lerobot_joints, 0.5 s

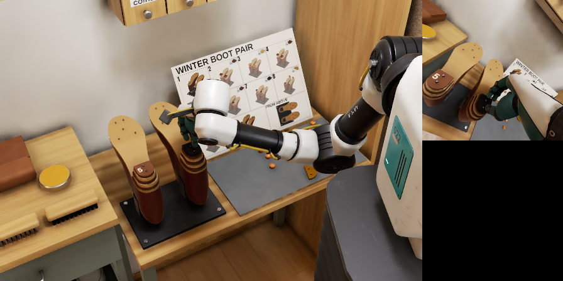R joints 7 20 113 -15 -105 62, 401 -410 1005, 0 0 -100, 38 -92 0, 13, tips 15 32 125, 24 61 125, 6 61 125, -10 40 66, -21 39 59. Torso joints 459. Base. Camera 368 581 1912, -1 -73 -68, -100 6 -4
{"j1.pos": 7.5, "j2.pos": 20.1, "j3.pos": 112.9, "j4.pos": -14.7, "j5.pos": -104.9, "j6.pos": 61.9, "grip.pos": 14, "thumb_x.pos": 14.5, "thumb_y.pos": 32.5, "thumb_z.pos": 124.8, "index_x.pos": 23.8, "index_y.pos": 60.9, "index_z.pos": 125.5, "middle_x.pos": 6.5, "middle_y.pos": 61.0, "middle_z.pos": 125.4, "ring_x.pos": -10.0, "ring_y.pos": 40.2, "ring_z.pos": 65.7, "little_x.pos": -21.4, "little_y.pos": 39.2, "little_z.pos": 59.1, "t1.pos": 458.7, "forward.pos": 0.0, "left.pos": 0.0, "turn_left.pos": 0.0}

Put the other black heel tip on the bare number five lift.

{"j1.pos": 4.5, "j2.pos": 23.0, "j3.pos": 115.7, "j4.pos": -12.4, "j5.pos": -106.6, "j6.pos": 65.5, "grip.pos": 30, "thumb_x.pos": 14.5, "thumb_y.pos": 19.3, "thumb_z.pos": 124.8, "index_x.pos": 23.8, "index_y.pos": 74.0, "index_z.pos": 125.5, "middle_x.pos": 6.5, "middle_y.pos": 74.0, "middle_z.pos": 125.4, "ring_x.pos": -10.0, "ring_y.pos": 40.4, "ring_z.pos": 65.8, "little_x.pos": -21.3, "little_y.pos": 39.3, "little_z.pos": 59.6, "t1.pos": 458.7, "forward.pos": 0.0, "left.pos": 0.0, "turn_left.pos": 0.0}
